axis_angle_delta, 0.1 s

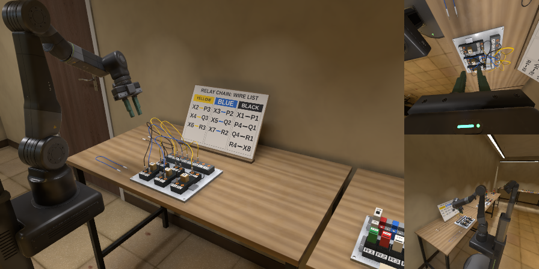R 424 -69 270, -6 -43 -90, 99 -15 1, 26. Base. Camera -372 -1022 677, 73 56 -39, 59 -80 -5

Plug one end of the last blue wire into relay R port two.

position: -2.4 5.1 -1.6; rotation: -0.99 0.17 0.00 7.0
base: 0.0 0.0 0.0
